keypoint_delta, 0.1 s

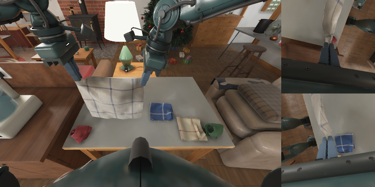R 10 242 305, -28 96 1, 0 -1 100, 2. L -220 212 294, 4 100 0, 4 0 -100, 2. Base. Head 0 45. Camera 1319, 0 71 71, 100 0 0

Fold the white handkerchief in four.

R491488487520505494520506503 L496509490502500494502500503 B500500500
